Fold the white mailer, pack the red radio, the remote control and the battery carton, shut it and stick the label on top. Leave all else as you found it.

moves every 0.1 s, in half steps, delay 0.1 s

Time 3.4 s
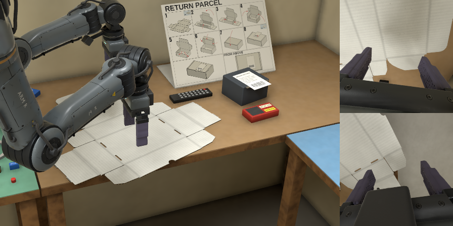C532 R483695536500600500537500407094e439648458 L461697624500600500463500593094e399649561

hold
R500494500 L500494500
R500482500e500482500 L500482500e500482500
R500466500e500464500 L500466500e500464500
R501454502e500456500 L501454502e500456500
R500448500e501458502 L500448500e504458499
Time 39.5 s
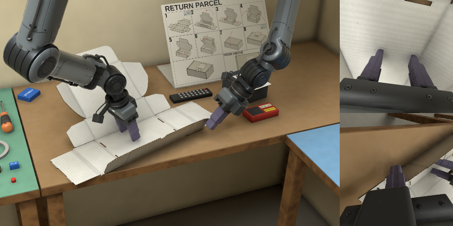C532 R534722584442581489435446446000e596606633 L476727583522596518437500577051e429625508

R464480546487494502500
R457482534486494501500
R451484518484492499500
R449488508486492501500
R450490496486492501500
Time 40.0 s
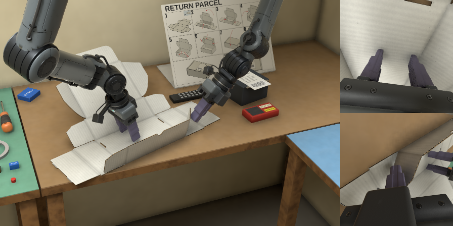C532 R522717592443578475439439449000e592602642 L476727583521596518437500577051e429625508

R454494486486490498500
R461500478486490498500e461512513
R467502473487492499500
R477506471489492498500
R486504480490492496500
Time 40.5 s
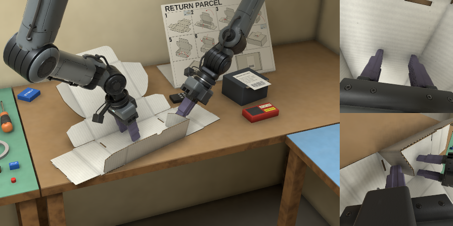C532 R512717588446575462443434452000e584604645 L476727583521596518437500577051e429625508

R513494528500494492500
R536484580509498487500
R536480607513500482500
R516480608512498481500
R493484609513498479500
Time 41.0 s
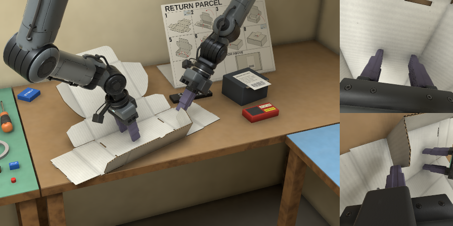C532 R515714604456582463437442447000e585595653 L476727583521596518437500577051e429625508

R473488608512498481500
R449496596508498485500
R430504585
R419510572e426512517
R423518562
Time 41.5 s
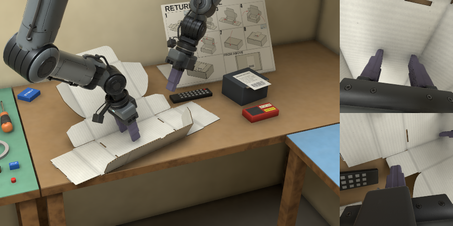C532 R502712631467589468432454443000e571593660 L476727583521596518437500577051e429625508

R441536530501500499500
R471552490
R510536458497500503500
R539508444495500506500
R548494441491500510500
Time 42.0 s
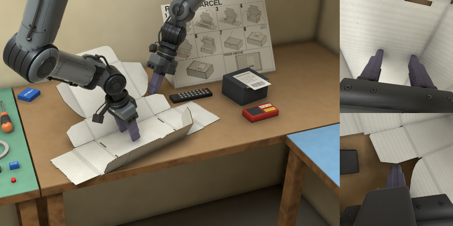C532 R493720633465588467433453443000e565599657 L476727583522596518437500578052e429625508

R546496428485498514500
R527484422484498515500
R503466433485498516500
R484472443485498516500
R476484457487500515500
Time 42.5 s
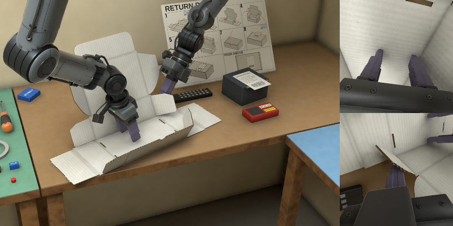C532 R499716617456579458439439449000e573599655 L476727582522596518437500578052e429625508

R471494469491500510500
R472500472493500505500
R468504476
R482506484500500500500
R539500492507500495500
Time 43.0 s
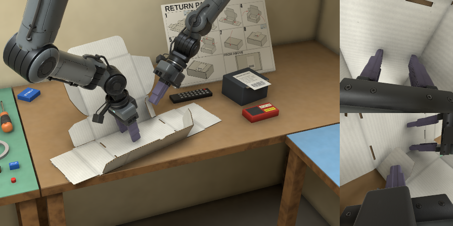C532 R491714608450572452444431454000e570603652 L476727582522596518437500578052e429625508

R599494497515502489510
R629496509523504480509
R627502520528504474530
R615514539536502460500e533464511
R605526551544500448534e501484511
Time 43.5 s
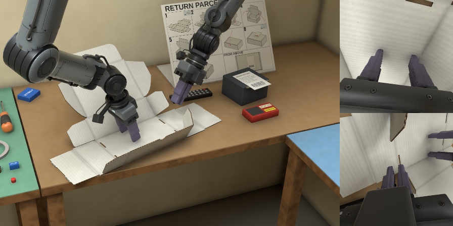C532 R518714611464588469433452444008e586593654 L476727582522596518437500578052e429625508

R577544552540500453500e479512503
R559556539529500464500e467532492
R532540521517500481500
R512514505507500493500
hold
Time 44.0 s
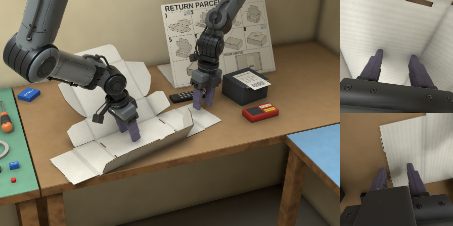C532 R534724621493600494424491436042e582597653 L476727582522596518437500578052e429625508

hold
hold
hold
hold
R508512491500504500500
R512522484500506500500
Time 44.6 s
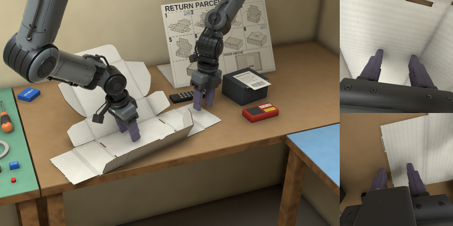C532 R534725621494600495423492436042e581597653 L476727582522596518437500578052e429625508

R509520484 L503514494
R501510493
R494504495
R491502492
R485502487
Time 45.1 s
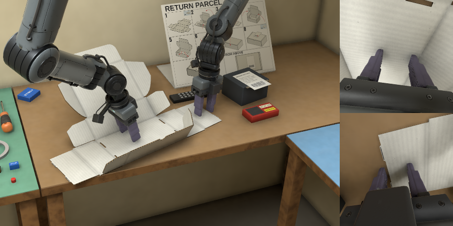C532 R534728618494600496422493438042e580600651 L476727582521596518437500578052e429625508

R484500485
R488498489
R489492488
R488486486
R487482488
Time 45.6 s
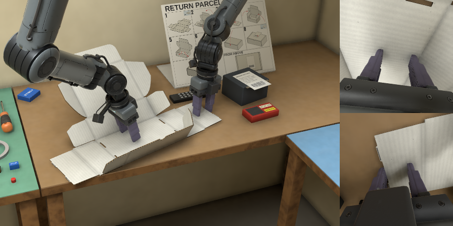C532 R534727618495600497422494438043e579600651 L476727582521596517437500578052e429625508

R485476487
R482472484
R479470481
R478470480
R475472477
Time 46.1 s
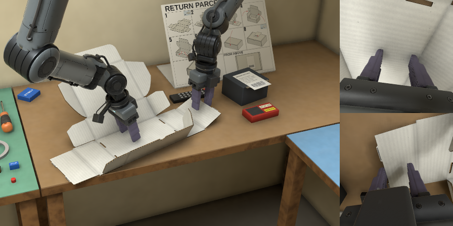C532 R532720617496600497422495438043e581598652 L476727582521596517437500578052e429625508

R472474475
R469480472
R467486471
R464490468
R463496467
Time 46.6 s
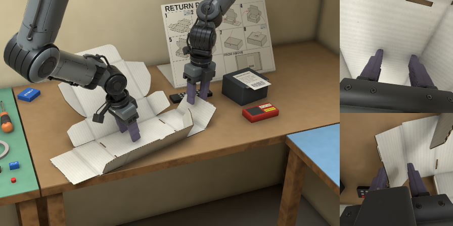C532 R528713613496600497422495438043e581597653 L476727582521596517437500578052e429625508

R463502467
R470508473
R506508503495500506500
R544510532493500507500
R556524542
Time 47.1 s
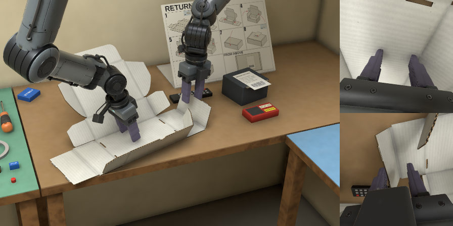C532 R527712613494600496422493438042e582596654 L476727582521596518437500578052e429625508

R546534533496500504500
R522542514
R507542504e486516495
R500528497499500501500
hold
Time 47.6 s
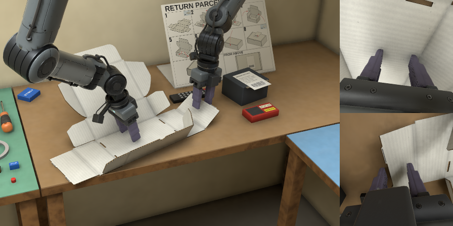C532 R533721617492599494422490438042e583596653 L476727582522596518437500578052e429625508

hold
hold
R492492490
R482484484500500500486
R475480480
